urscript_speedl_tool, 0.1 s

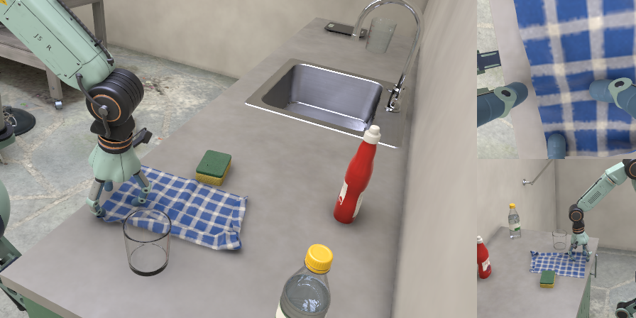R -200 540 604, -11 99 11, 53 16 -83, 62, tips 0 -38 147, 37 20 146, -33 19 147. Camera 1469, 6 56 82, 99 -11 0

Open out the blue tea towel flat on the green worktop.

speedl(in_tool([0.000, 0.000, 0.000, 0.00, 0.00, 0.00]), a=5)
rq_move(115)
set_thumb([0.000, -0.071, 0.000])
set_index([0.053, 0.031, -0.008])
set_middle([-0.061, 0.038, 0.001])
